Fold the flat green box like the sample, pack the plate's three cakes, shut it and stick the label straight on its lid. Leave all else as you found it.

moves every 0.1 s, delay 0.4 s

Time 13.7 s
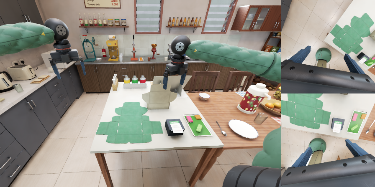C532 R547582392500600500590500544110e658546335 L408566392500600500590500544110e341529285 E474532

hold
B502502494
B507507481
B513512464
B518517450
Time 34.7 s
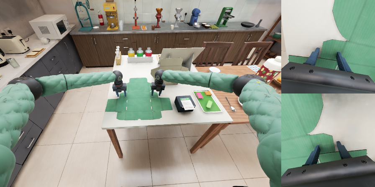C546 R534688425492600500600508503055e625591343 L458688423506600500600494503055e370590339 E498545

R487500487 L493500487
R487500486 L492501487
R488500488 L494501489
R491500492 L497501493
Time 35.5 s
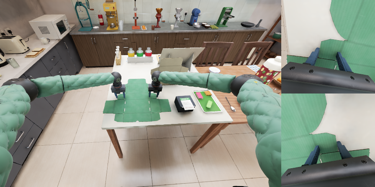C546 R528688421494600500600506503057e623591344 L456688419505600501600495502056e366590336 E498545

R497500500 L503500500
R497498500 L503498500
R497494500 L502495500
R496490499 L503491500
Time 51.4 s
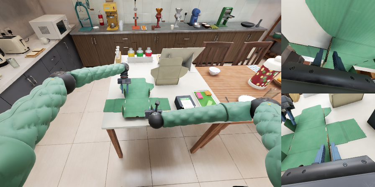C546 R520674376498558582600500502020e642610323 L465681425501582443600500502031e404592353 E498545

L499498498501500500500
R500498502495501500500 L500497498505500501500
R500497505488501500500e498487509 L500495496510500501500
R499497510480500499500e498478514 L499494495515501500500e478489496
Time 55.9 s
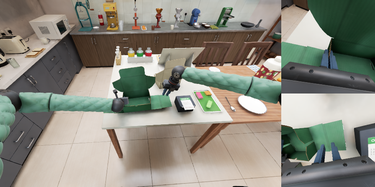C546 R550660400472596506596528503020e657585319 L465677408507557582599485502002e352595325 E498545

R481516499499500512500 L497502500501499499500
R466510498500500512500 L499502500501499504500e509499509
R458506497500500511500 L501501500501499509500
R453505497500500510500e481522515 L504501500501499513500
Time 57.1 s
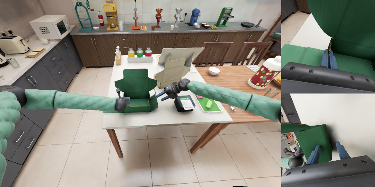C546 R534670400428569506569572502051e660601308 L465677408497558581600500503002e356593329 E498545

R477501500507505488500
R488502501507505483500e483486525
R493503502507505480500
R496505503506504478500
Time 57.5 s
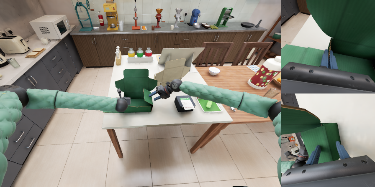C545 R520668400430570513571571502051e655603314 L466677408496558582600502503002e358594330 E498545

R498507502506503478500
R499507504506502478500
R499509504506502478500
R499510505506502478500
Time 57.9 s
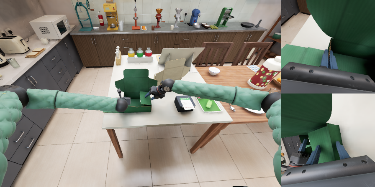C546 R515670401449582525585552503051e650598322 L466677408496558582600502503002e358594330 E498545

R499515506508502479500e467501524
R499521508510502481500e468505521
R504521508510501486460
R514513504506501492460
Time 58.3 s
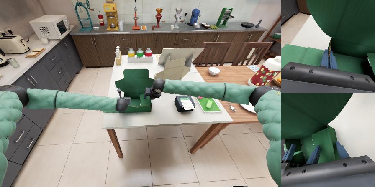C546 R514673402476591533597525503051e641596331 L466677408496558582600502504002e358594330 E498545

R518503501502500497462
R511500499
hold
hold
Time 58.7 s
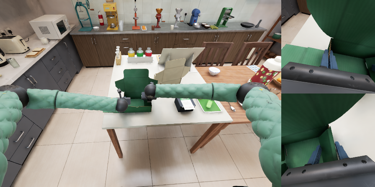C546 R516681405498589545600501503036e631598338 L466677408496557582600502504002e359594330 E498545

hold
R500506499
R501510499499501500497
R501514499499500500504
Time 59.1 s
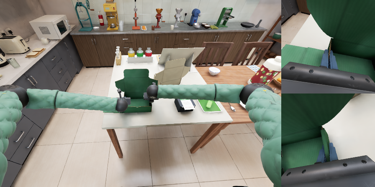C546 R519681406498589546600501503010e633598336 L466677408497558582600502503002e358594330 E498545

R500515500
R500516500e493507502
R500514500
R500512500
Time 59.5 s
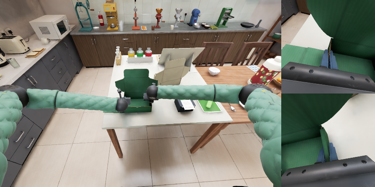C545 R519683406498589545600500503010e633598337 L466677408497558582600502503002e358594330 E498545

hold
hold
hold
hold
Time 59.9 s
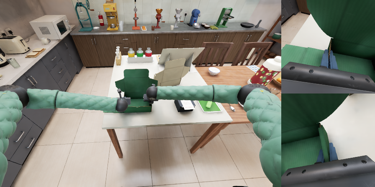C545 R519685406499590544600500503010e632599337 L466677409497558582600502503002e358594331 E498545

L500499500500500500500
hold
hold
hold
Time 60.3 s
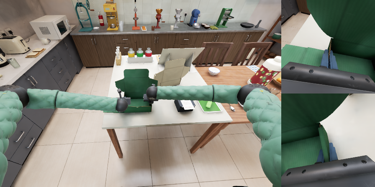C545 R519685406499590544600500503009e632599338 L466677409497558582600502503002e358594331 E498545

hold
L500499499500500500500
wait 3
R500504500 L500499499500500500518
R500500500
R500499500
L500496498500500501500
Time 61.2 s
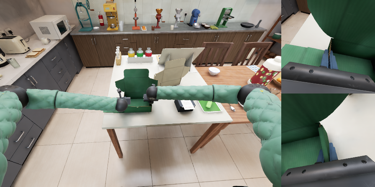C545 R519685406499590544600500503009e632599337 L466677409497558581600501503002e358594330 E498545

L499483496494500502500
L498470493486500500500e495470506
L494466491480500497500
L489471489477501496500
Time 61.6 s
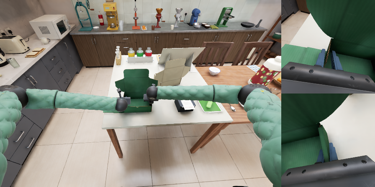C546 R519685405498590544600500503009e632599336 L466677408497559581600501503020e358593329 E498545

L482478489475501495500
L477485490474501493500e484470492
R501499500501501503500 L475491490474501493500
R501499500501501506500 L472490490474501492500
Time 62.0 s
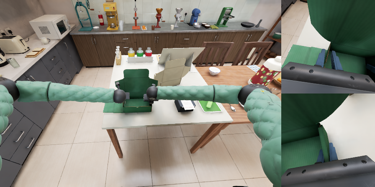C546 R519685405498590544600500503009e632599336 L465667405498574567600500503020e355584330 E498545

R502499500501500510500 L460494487474503488500
R502499500501500512500 L445497485474504483500
R501499499501500512500 L435500488483503480500
R500499499501500512500 L435502493494502479500e463510450
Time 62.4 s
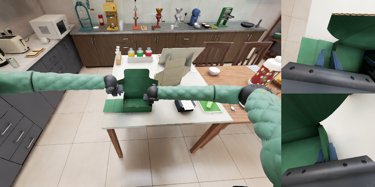C546 R519685405497590544600502503009e633599336 L456661401506593537600492502020e347571326 E498545

R501500499501500512500e511505489 L446510496499501480500
R502500499501500511500 L464517498501500482500
R502500500501500508500 L488521499500500485500
R502500500501499505500 L509519500500500487500
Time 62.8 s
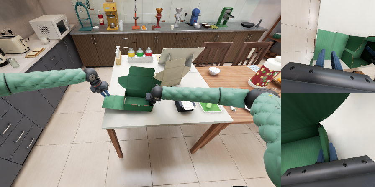C546 R520685405483588544598517502009e639601331 L433660396530595508595470503020e332569310 E498545

R501500500502499499500 L529514500501500488500
R501500500502500494500 L539509500501499488500
R499500500502500489500 L545505500501500489500
R499499500503500485500 L547505500500500490530e519522521
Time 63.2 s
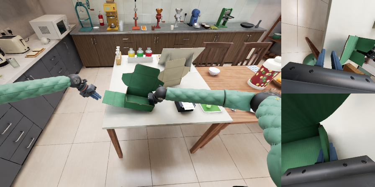C545 R520685406473586544595530502009e644602327 L421667397553585508585447502020e323575296 E498545

R494499499503499485500 L549501500500500492500e519517522
R494500499502498487500 L546495501501500494500e518512521
R497500500502499491500 L541492500502499497500
R498500499502499496500 L539492500503498499500
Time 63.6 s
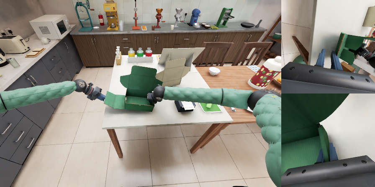C546 R521685406484589543599517501010e641601329 L436671397566575509575434502019e326584298 E498545

R500499498502500498500 L538493499503497500500
L537495499504496501500e517498523
R500500499 L533498500505495505500
L527500501506495510500
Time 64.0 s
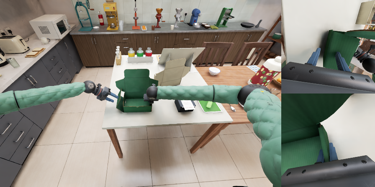C546 R520685406500590544600499503010e633599336 L453670397571569510570428502050e332588304 E498545

L517501502506495516500
L510503502506495519500
L504505503505496521500
L502506503504497522500
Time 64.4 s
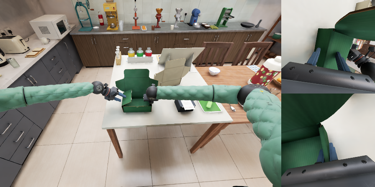C546 R519685406500590544600498503010e632599336 L467669398568571519572431502050e337585312 E498545

L501507504504497523500
L501508504505498523500e531494529
L501510505505498523500e534495530
L501512505506498522500e536498529
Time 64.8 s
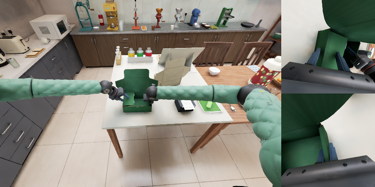C546 R519685406500590544600498503009e632599337 L471670399546584528587452502050e343577322 E498545

L500518506508498520500e535506525
L498522508509499517460e533511521
L490517505506499511460
L483507501503500505462
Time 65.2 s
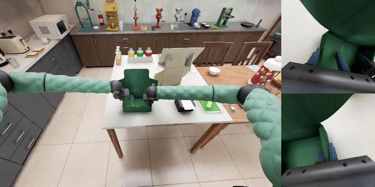C546 R519685406500590544600498503010e632599337 L471674401518592536598480502050e354574332 E498545

L487502499
hold
hold
hold
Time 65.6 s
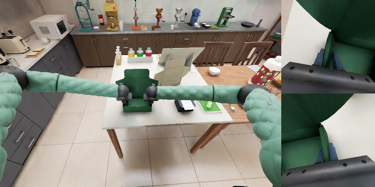C546 R519685406500590544600498502010e631599336 L469681404499589545600500502026e364575339 E498545

hold
L498504499
L499503499
hold
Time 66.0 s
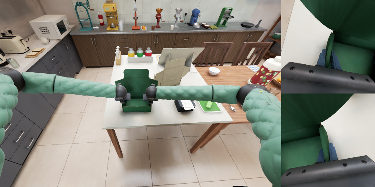C546 R519685406501590544600498502010e631600337 L467681404501589546600498502015e361576337 E498545

hold
R501500499501500501500 L499507499
R501500499501500502500 L499511499
R501502499 L499515499
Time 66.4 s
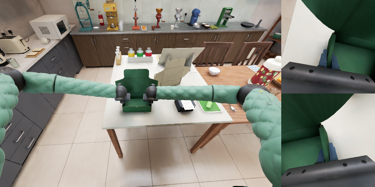C546 R519685406501590544600498502010e631599337 L466681404499589546600500502009e362576337 E498545

R501504500 L499516499e507510503
R501507500 L499515499e508508504
R501510500 L499513499
R501511500 L499512499
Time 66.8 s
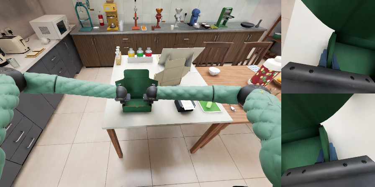C546 R519685406499590544600500502010e632600336 L466683404499589546600500502010e362576338 E498545

Re497504501 L499512500
hold
hold
hold
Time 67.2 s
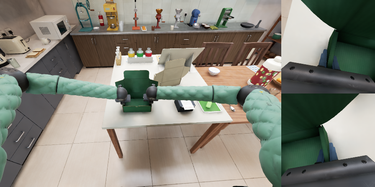C545 R519685407499590544600500502010e632600338 L466686405499589545600501502010e363578339 E498545

L499511500502499500500
R501508500502499500517 L499508500502499500517
R501501500 L499502500
R501496500 L499497500
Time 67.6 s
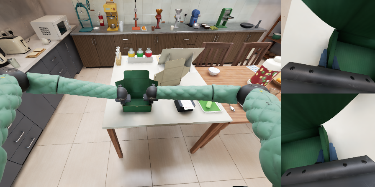C545 R519685407499590544600500502010e631599339 L466686405499590544600501502009e364578340 E498545

R501495500 L499496500
R501489498500499501500 L499490498501499500500
R501470492496500501500e503485503 L500471492496500500500e498483501
R502451487491500500524e505474506 L500450488491501499500e494468500
